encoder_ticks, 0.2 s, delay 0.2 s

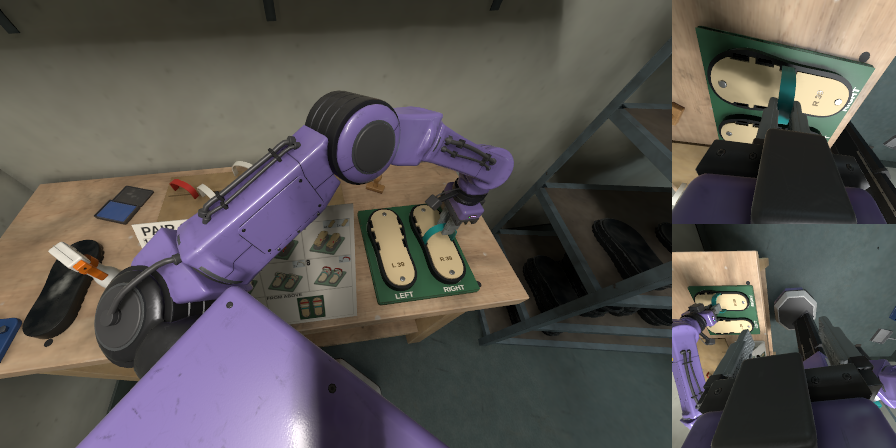R joints 156 50 57 97 80 136 -151, 420 -260 449, 0 0 -100, -62 -78 0, 94. L joints 117 -13 26 61 -1 -68 5, 581 6 102, -1 0 -100, -74 -67 0, 19. Torso joints 824. Base. Head 34 55. Camera 110 40 649, 47 32 -82, 56 -83 0
3822,2614,2699,3149,2961,3596,325,94,3383,1896,2340,2746,2037,1269,2110,19,824,0,0,2048,2435,2677

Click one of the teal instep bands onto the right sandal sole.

3814,2607,2698,3140,2962,3593,322,94,3338,1888,2326,2718,2027,1287,2101,0,824,0,0,2048,2434,2676
